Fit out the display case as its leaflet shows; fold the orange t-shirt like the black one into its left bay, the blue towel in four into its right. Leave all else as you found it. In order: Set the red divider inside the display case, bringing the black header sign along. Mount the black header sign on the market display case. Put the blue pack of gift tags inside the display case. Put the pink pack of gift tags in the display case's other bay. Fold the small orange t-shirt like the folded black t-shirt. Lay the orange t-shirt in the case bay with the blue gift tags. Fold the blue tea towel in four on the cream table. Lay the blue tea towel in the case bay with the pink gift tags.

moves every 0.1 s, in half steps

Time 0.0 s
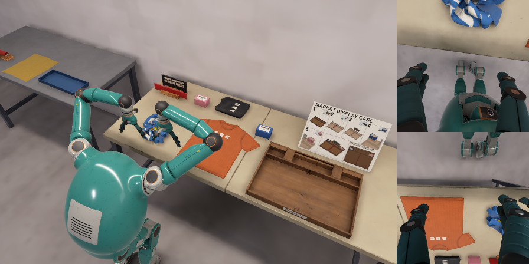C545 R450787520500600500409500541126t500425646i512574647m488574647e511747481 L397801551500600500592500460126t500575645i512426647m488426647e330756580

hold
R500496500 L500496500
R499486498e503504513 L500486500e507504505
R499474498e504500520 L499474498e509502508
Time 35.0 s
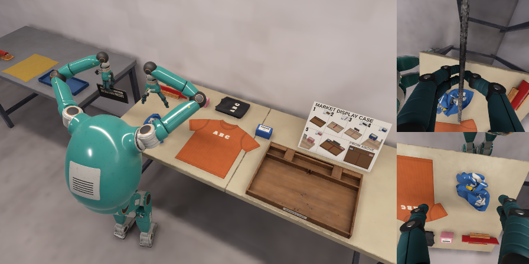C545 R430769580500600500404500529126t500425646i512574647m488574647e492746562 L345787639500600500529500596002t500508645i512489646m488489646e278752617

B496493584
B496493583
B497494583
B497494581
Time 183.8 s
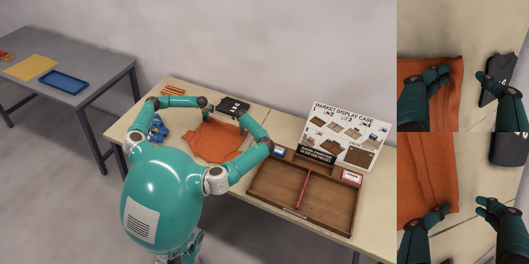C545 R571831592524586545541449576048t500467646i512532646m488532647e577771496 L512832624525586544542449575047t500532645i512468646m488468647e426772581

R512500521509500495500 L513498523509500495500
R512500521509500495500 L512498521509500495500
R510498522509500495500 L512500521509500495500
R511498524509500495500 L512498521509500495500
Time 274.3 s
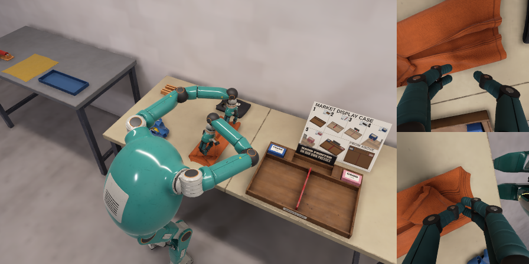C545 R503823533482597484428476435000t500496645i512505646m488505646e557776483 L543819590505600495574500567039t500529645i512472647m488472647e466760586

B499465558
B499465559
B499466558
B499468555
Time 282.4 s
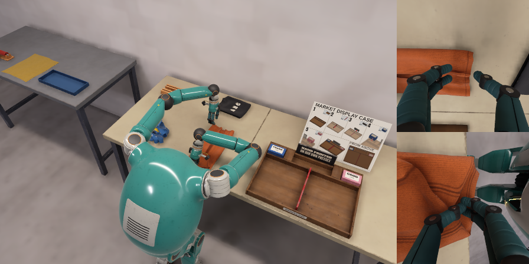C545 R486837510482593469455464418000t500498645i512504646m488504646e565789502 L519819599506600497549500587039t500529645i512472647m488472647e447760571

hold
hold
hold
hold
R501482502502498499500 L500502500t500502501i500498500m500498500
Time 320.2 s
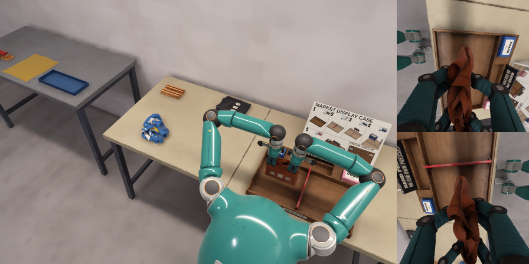C545 R608780467506598518452519414004t500488644i512509645m488510645e669741424 L585780480512598515547481587005t500511644i512489646m488489646e511729502

R473520453495500503500 L473520453495500503500
R477522460495500503500e503502498 L478522462495502503500
R483522470495500503500e502502499 L483522470495502503500e500500500
R489522481495500503500e501506502 L489522481495500503500
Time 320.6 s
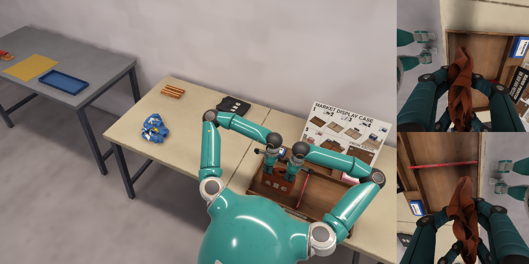C545 R603785458504599515452515414004t500488644i512509645m488510645e669742424 L581785471510599511548485587005t500511644i512489646m488489646e510729502

R493522488495500503500 L493522488495500503500
R497524495495500503500 L494526494495500503500
R498522497495498503500 L498522497495500503500
R499514498 L499514498
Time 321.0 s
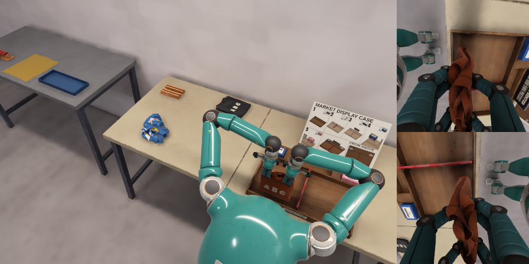C545 R602789456502599512451511413004t500488644i512510645m488510645e669744425 L579790469509599508548489587005t500511644i512489646m488489646e511731503

hold
R500500500
hold
hold
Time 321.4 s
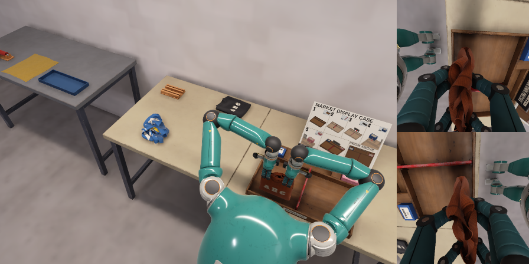C545 R602791456502599511452510413004t500488644i512510645m488510645e670745425 L579791469508599507548490587005t500511644i512489646m488489646e511732503

R500500500
hold
hold
hold
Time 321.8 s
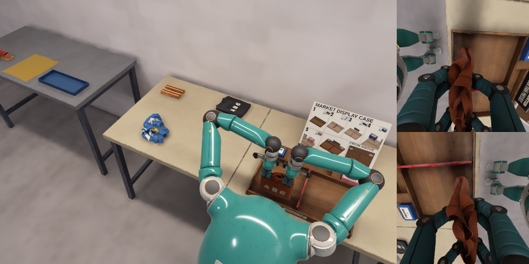C545 R602791456502599511452510413004t500488644i512510645m488510645e670745425 L579791469508599507548490587005t500511644i512489646m488489646e511732503

hold
hold
hold
hold
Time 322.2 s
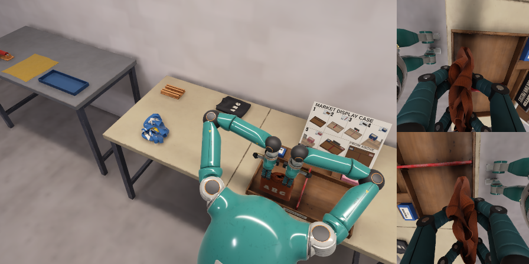C545 R602791456502599511452510413004t500488644i512510645m488510645e670745425 L579791469508599507548490587005t500511644i512489646m488489646e511732503

hold
R503518505493500504500 L503516505493500504500
R504536511484500509500 L507532512484500509500
R508536518483500510500 L511534519483500510500
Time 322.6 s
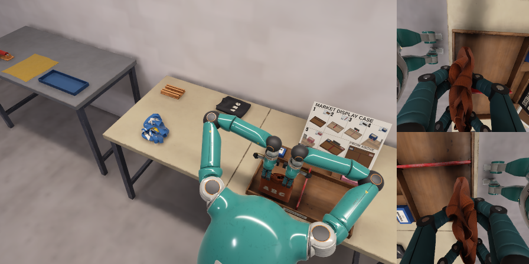C545 R603794457499600505452504413004t500488644i512510645m488510645e670748426 L580794470505600502548496588005t500511644i512489646m488489646e512735504

R511524524483500510500 L511524524483500510500
R516518528484500509500 L514516529484502509500
R521514534484500509500 L520514535484502509500
R524512539484500509500 L523512537484500509500m500507498
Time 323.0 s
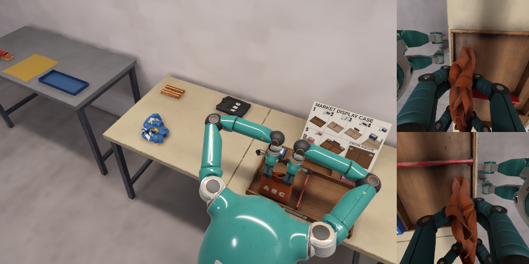C545 R606799463492599492452489413004t500488644i512510645m488510645e671755427 L583798476498599489549511587005t500511644i512489646m488489646e514741507

R523512540484500509500 L523512540484500509500
R521516537486500508500e493512511 L522514538486500508500
R520518535490500506500 L520518535490500506500
R519518533491500505500 L519520533491500505500
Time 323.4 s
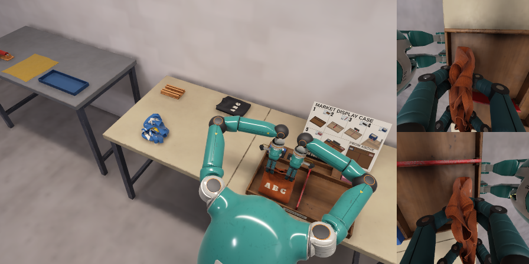C545 R610802471486597482453477415004t500488644i512510645m488510645e669758430 L587801484492597478548523585005t500511644i512489646m488489646e519746508

R518520531491498505500 L518520531491500505500
R518522531491498505500 L518522531491500505500
R518524531493500504500 L518522531492502507500
R519524529492500502500t500508497 L518524531493502504500
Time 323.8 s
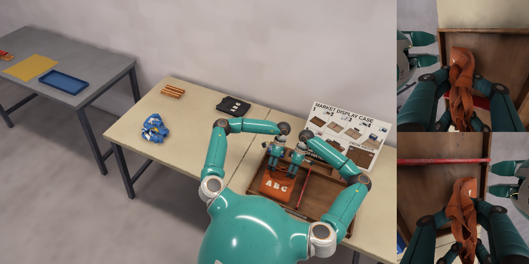C545 R614806478482595475455470416004t500488644i512510645m488510645e666762433 L591806491488595471547531583005t500511644i512489646m488489646e524751508

R518526527492500502500 L516526528493500504500
R516526528493500504500 L516526528493500504500
R514528529493500504500 L516526528493500504500
R515528526493500504500 L517528525495500503500
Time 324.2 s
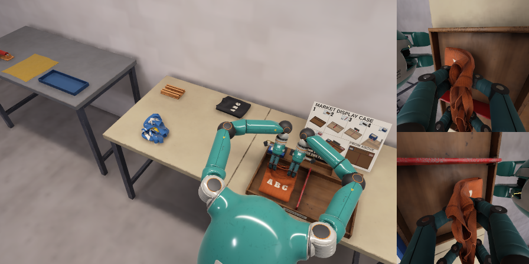C545 R617812484479593469456463418004t500488644i512510645m488510646e663766437 L595811497485593466546537581005t500511644i512489646m488489646e530756508

R514530524495500503500 L515530526495500503500
R514532524495500503500 L514532524496500505500
R516532523495500503500 L514532524495500503500
R513532523495500503500 L513532523495500503500
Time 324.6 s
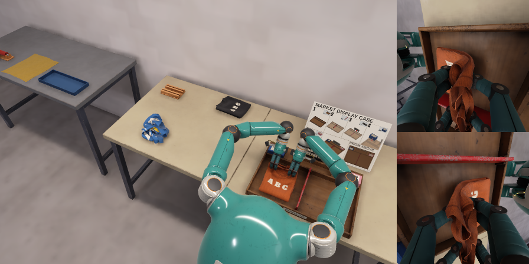C545 R620818489477591465457458420004t500488644i512510645m488510646e658770440 L598818502483591462545542579005t500511644i512489646m488489646e536761507

R512532521495500503500 L512534521495500503500
R511534519495500503500 L511534519495500503500
R511536519495500503500 L511534519495500503500
R510536517 L510536517495500503500
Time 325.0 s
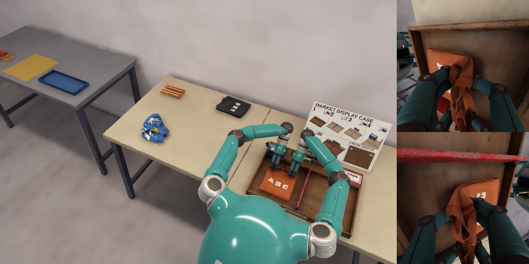C545 R623826494474588461458453422004t500488644i512510645m488510646e652774444 L600826507480588458544546577005t500511644i512489646m488489646e542767505

R509534516496498500500 L509534516497500502500i500507497
R505522509 L506522510
R501506502500500500500
hold
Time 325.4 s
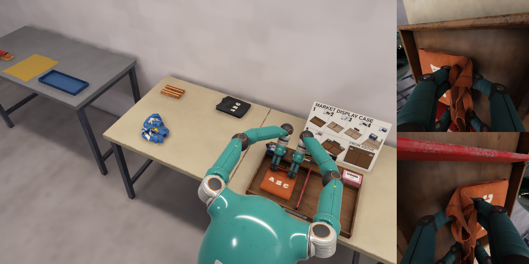C545 R624831496474587459459452423004t500488644i512510645m488510646e648777446 L601830509480587456544548576005t500511644i512489646m488489646e546771503

R500500500
hold
hold
hold
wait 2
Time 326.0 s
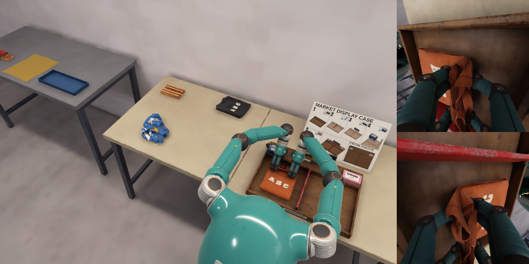C545 R624831496474588459459452423004t500488644i512510645m488510646e648777446 L601830509480588456544548576005t500511644i512489646m488489646e546771503

R502498503503500498500 L501500502503500498500
R503498505507500496500t500505498i500496499m500496499 L502500503507500496500t500495498i500505498m500505498
R503498505509500495500t500499500i500502500m500502500e516488491 L503498505509500495500t500501500i500499499m500499499
R502500503510500494500t500495501i500506501m500506501 L503500505510500494500t500506501i500495500m500495500
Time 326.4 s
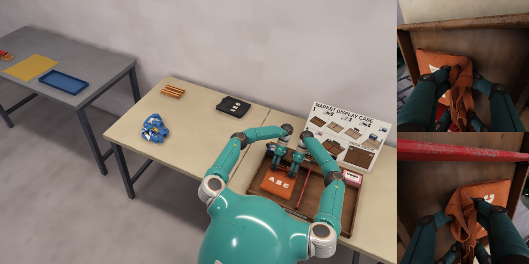C545 R624830497476589462458455421005t500488644i512510646m488510646e650776445 L602830509481589459544545578005t500511644i512489646m488489646e544769504

R502500503510500494500t500491501i500510501m500510501 L503500505510500494500t500509502i500492501m500491501
R503500505509500495500t500493501i500507501m500507501 L502500503509500495500i500493501
R503500505509500495500t500492500i500508500m500507500 L502498503509500495500t500508501i500492501m500493501
R502500503510500494500t500496500i500504500m500503500 L502498503510500494500t500504500i500496500m500496500e488484507
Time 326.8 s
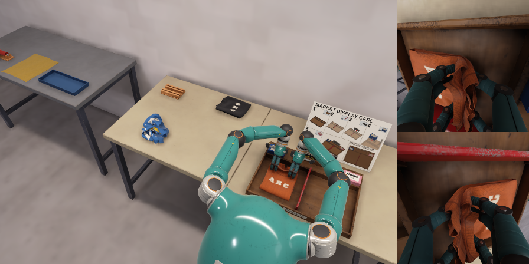C545 R625830498480593470456464418023t500479646i512519647m488519647e653774444 L602830511485593467546536581024t500521646i512480647m488480647e541768505

R502500503511500496500t500495500i500505500m500505500 L503500505510500494500t500505500i500495500m500495500
R503500505509500495500i500504500m500504500 L503500505509500495500i500497500
R503500505509500495500t500496500i500505500m500505500 L502500503509500495500t500504500i500495500m500495500
R503498505510500494500t500497500m500504500 L502500503509500495500i500497500
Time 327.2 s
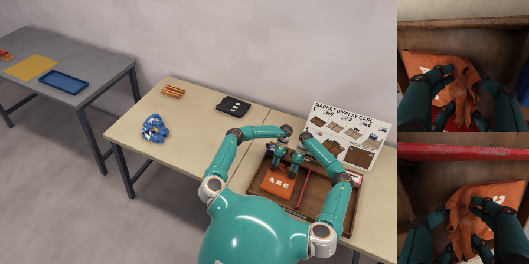C545 R625830499484596477455472415033t500474646i512525647m488524647e656773442 L603830512489596474547528583033t500526646i512475647m488475647e539765506

R502500503510500494500t500496500i500505500m500505500 L502500503510500494500t500505500i500495500m500495500
R500500504509500495500 L502498503510500494500t500503500i500497500m500497500
R503500505509500495500t500495500i500505500m500505500 L503498505509500495500t500505500i500495500m500495500
R503498505509500495500i500503500 L503500505509500495500i500497500m500497500
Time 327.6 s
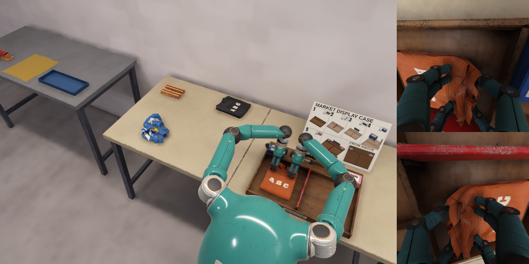C545 R626830500488598484454480414043t500470646i512530647m488529647e658773440 L603830513493598481548520585042t500530646i512471647m488471647e536763507

R504498507509500495500 L504498507508500493500i500497500m500497500
R505496509509500495500t500498500i500502500m500502500 L505494509509500495500t500502500i500498500
R505494509509500495500 L505494509509500495500
R507494508509500495500 L505496509509500495500i500498500m500499500
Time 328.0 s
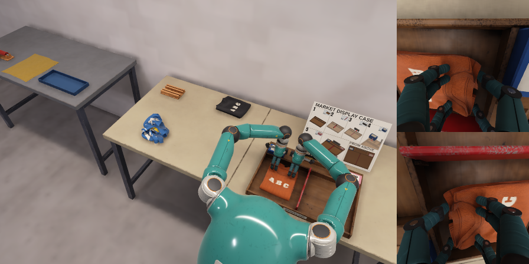C545 R627830502491599490453488413048t500467646i512532647m488532647e660772439 L604829515496599488549513586048t500533646i512468647m488468647e534762507

R505494509507500496500m500501500 L505496509507500496500i500499500
R505496509507500496500 L505494509507500496500
R503498505 L503496505
R501498502
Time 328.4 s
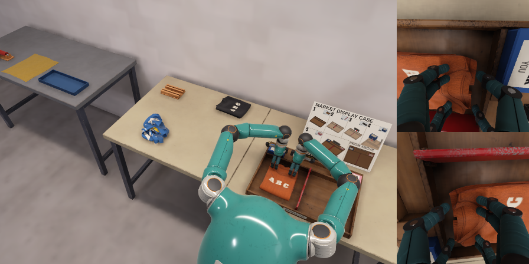C545 R628829504494600495453493412049t500466646i512533647m488533647e661771439 L605828517499600492549507587049t500534646i512467647m488468647e533761508

hold
hold
hold
R498474497504500500500e508480493 L498474497503500498500
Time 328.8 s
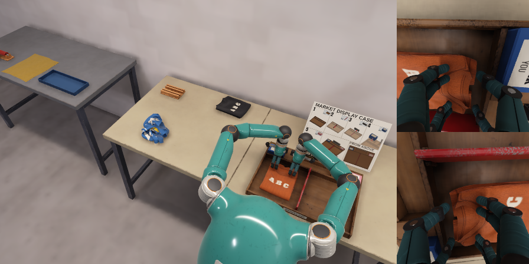C545 R628828504494600495453493412049t500466646i512533647m488533647e661771439 L605828516499600492549507587049t500534646i512467647m488468647e534761508

R496448493506502499500e511464491 L497448495505500497500
R497436490508502498500 L493436492506498494500
R496444484505500497500 L489444488505498497500
R498442480505500497500 L482444489505500497500
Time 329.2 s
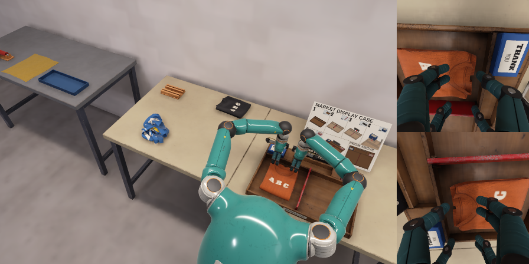C545 R627815501496600501452499412049t500466646i512533647m488533647e664763436 L604815514502600497549501587049t500534646i512467647m488468647e529753508

R498446476505500497500 L476448486505500497500
R500448468505500497500 L467448486505500497500
R502450462505500497500 L460448486505500497500
R501452458505500497500 L452452484505500497500e448462497
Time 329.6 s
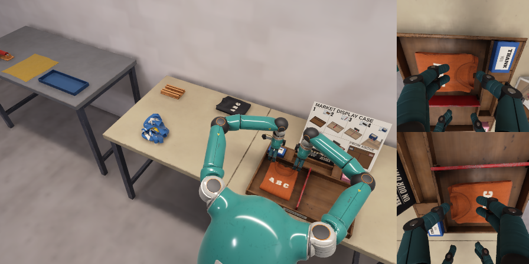C545 R627804494499600505452504412049t500466646i512533647m488533647e668758431 L596804511505600502549496587049t500534646i512467647m488468647e520747508

R501458458503500498500 L450458485503500498500e445468497
R500474472 L467476491502500499500
R501492490 L489494497
hold
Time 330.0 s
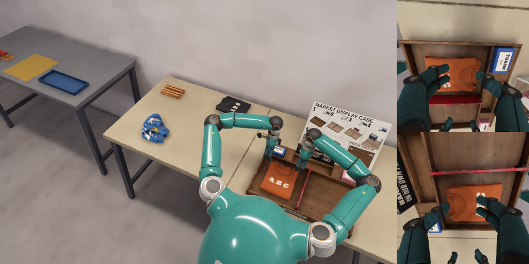C545 R628799489499600507452505412049t500466646i512533647m488533647e671755427 L590799510506600503549494587049t500534646i512467647m488468647e513742507

hold
hold
B500501500
L500500500 B500503500
B500505500
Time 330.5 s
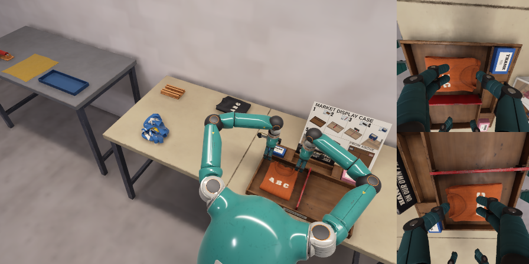C545 R627799489499600506452505412049t500466646i512533647m488533647e671755427 L590799510506600503549494587049t500534646i512467647m488468647e512742508

B500506500
B500508500
B500510500
B500511500
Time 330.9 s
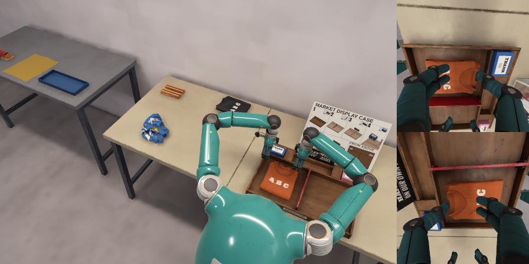C545 R625799490499600506452505412049t500466646i512533647m488533647e668755429 L588799511506600503549494587049t500534646i512467647m488468647e510742509

B501513500
B501515500
B500517500
B500518500
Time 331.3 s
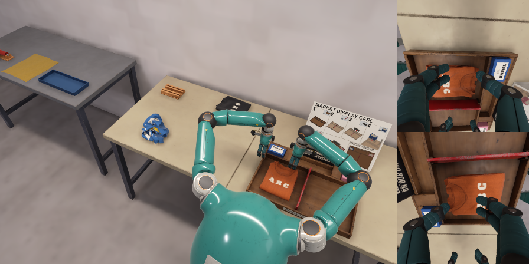C545 R620799494499600506452505412049t500466646i512533647m488533647e662755432 L583799514506600503549495587049t500534646i512467647m488468647e504742513

B501520500
B501521499
B500523499
B500524500
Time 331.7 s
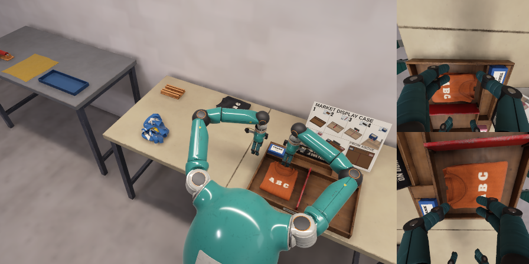C545 R611800499499600506452505412049t500466646i512533647m488533647e655755436 L574800519506600503549495587049t500534646i512467647m488468647e496742517

B501526500
B501527500
B501529500
B501530500
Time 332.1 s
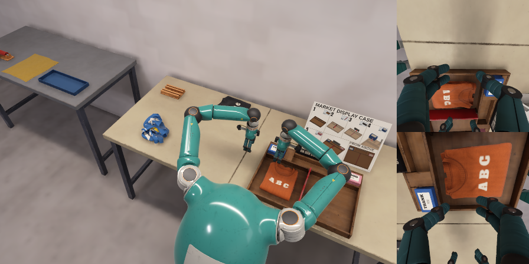C545 R601800505499600506452505412049t500466646i512533647m488533647e644755442 L564799525506600503549495587049t500534646i512467647m488468647e486742523

B501531500
B500532500
B500533499
B501535499
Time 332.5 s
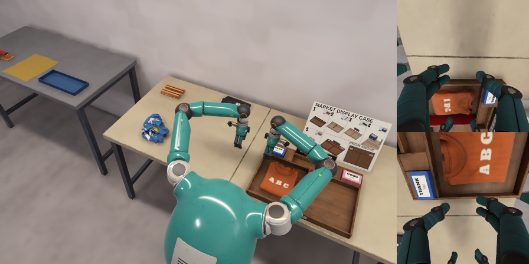C545 R590799511499600506452505412049t500466646i512533647m488533647e632755449 L553799531506600503549495587049t500534646i512467647m488468647e474742530

B501536500
B501536500
B501537500
B501538500
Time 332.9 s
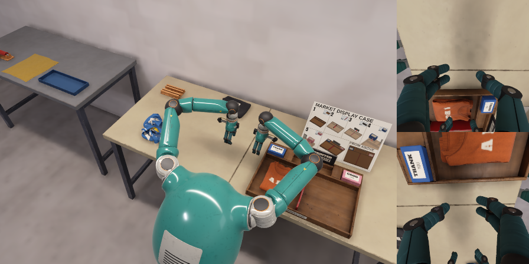C545 R575799519499600506452505412049t500466646i512533647m488533647e619755457 L538799540506600503549494587049t500534646i512467647m488468647e461742538

B501538500
B501539499
B501539499
B501540500
